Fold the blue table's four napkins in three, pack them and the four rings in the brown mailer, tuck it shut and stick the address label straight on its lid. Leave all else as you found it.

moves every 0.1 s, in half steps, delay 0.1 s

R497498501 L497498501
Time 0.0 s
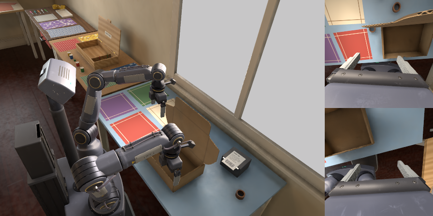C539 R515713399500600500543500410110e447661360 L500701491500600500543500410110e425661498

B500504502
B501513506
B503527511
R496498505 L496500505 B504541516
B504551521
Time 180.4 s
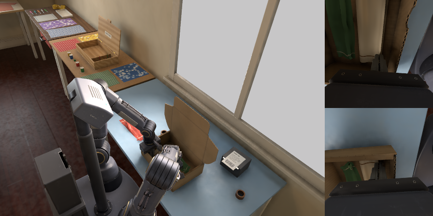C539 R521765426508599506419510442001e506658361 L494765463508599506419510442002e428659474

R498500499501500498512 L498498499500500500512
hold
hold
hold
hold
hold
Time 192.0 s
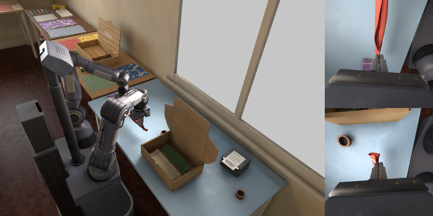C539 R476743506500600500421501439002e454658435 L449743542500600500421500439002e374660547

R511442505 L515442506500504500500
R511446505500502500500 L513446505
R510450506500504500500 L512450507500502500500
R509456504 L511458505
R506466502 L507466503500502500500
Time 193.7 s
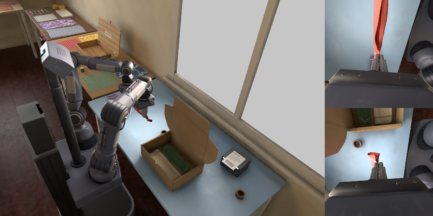C539 R484726502500600500419500441002e460658426 L457726538500600500419500441002e381660539

B500444501
B501438502
B501435502
B500431501
B500430501
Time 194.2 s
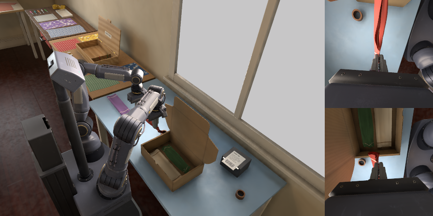C539 R500726480500600500420500440002e475658406 L473726516500600500420500441002e395660519

B500429502
B500433502
R497500501 B500438501
B500443501
B501450501
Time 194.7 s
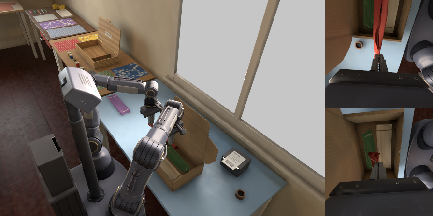C539 R520726452500600500420500440002e495658378 L493726488500600500420500440002e415660490

B501460501
B500470501
B500481500
B500492500
hold
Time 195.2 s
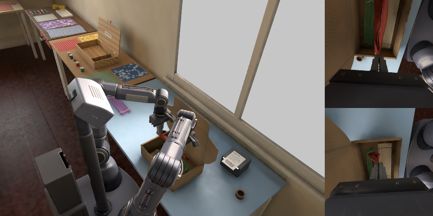C539 R531726437500600500420500440002e507658363 L505726473500600500420500440002e426660475

hold
hold
hold
hold
hold
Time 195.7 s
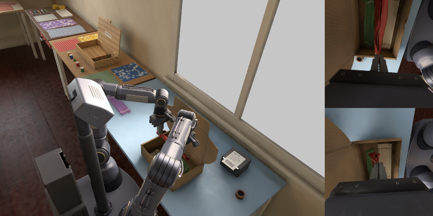C539 R531726437500600500420500440002e507658363 L505726473500600500420500440002e427660475

R502508501503500497500 L502508501503500497500
R506518500506500492500 L508518501506500492500
R511526500507502488500 L513526501508502486500
R513530501511502485500 L514532502511502485500
R516536503513502484500 L516536503513500484500
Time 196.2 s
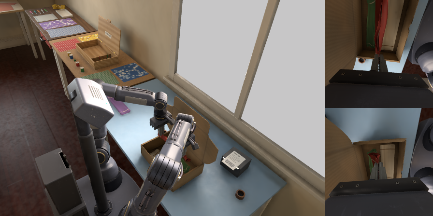C539 R533730437506600504420507441002e506658361 L507730473506600504420508441002e426660474

R518540503514500482500 L518540503514500482500
R516540504511500483500 L517540505512502481500
R516542504511502483500 L517542507512502481500
R515544506514502482500 L516542509513500484500
R514542508513500484500 L514542508513500484500
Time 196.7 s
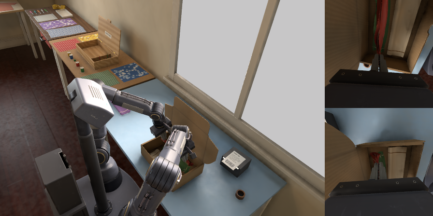C539 R538742439523596516422528444002e506658358 L512742475523596517422528443002e425659474

R514542508511500483500 L512544507511500483500
R514546508511500483500 L511546509511500483500
R511546509511500485500 L511546509511500485500
R510544508510500487500 L510544506511500485500
R505538504509500489500 L507538503507500488500
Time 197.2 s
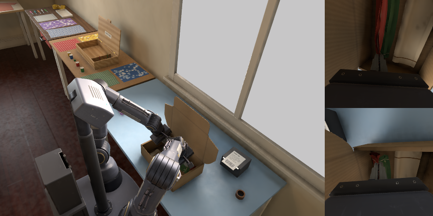C539 R542753441534591525427542447002e506658361 L515753477534591525427542447002e428659474

R500534500508500490500 L501534498506500490500
R495530496506500492500 L494530498505500493500
R492528494505500493500 L492528494505500493500
R490522494504500495500 L492522494504500495500
R492518494 L492516492
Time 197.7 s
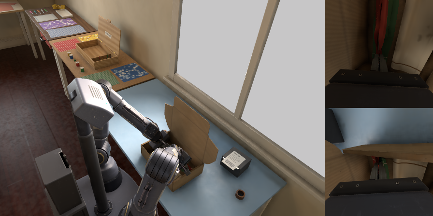C539 R541762441541586530430550449002e505658367 L515762477541586530430551449002e433660473

R493510495501500498500 L493508495
hold
hold
hold
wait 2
R501498498 L500500500501500498500
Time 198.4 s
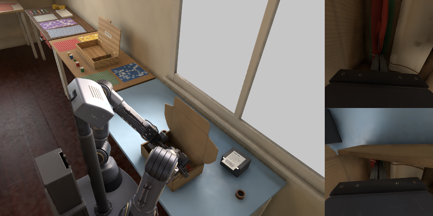C539 R540763440541586530431551450002e504658368 L514763476541586530430551449002e434659473

R503498499
hold
L498498499
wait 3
R498498499500500500522 L498498499500500500522
hold
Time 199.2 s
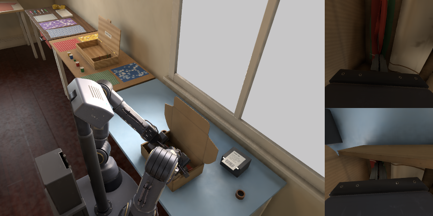C539 R541763440541586530431551450002e505658368 L514763476542586530431552450002e434659473

hold
hold
hold
hold
hold
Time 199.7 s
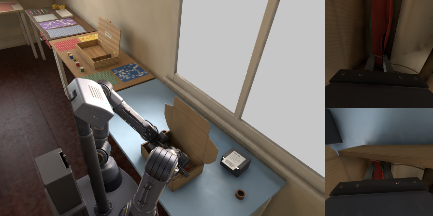C539 R541763440541586530430551450024e505658368 L514763476542586530431552449024e434659473

R497498497 L499496497
R495494496 L497494497
R490484494497500503500 L490484494498500504500
R485476489494500508500 L483476489494500508500
R484470487490500513500 L483470489489500515500
R486470488486500518500 L485470489486500518500
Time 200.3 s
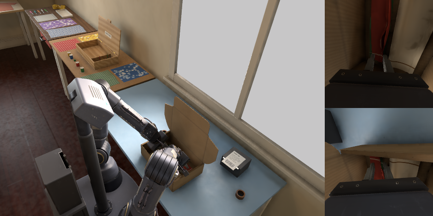C539 R539760439538588528429547448024e505658364 L512760475538588528429548448024e431659473

R488472493484500522500 L489472491484500522500
R491478496484500523500 L492478494484500523500
R494482498484500523500 L495482496484500523500
R497484497484500522500 L497484497484500522500
R497486497486500518500 L497486497486500518500
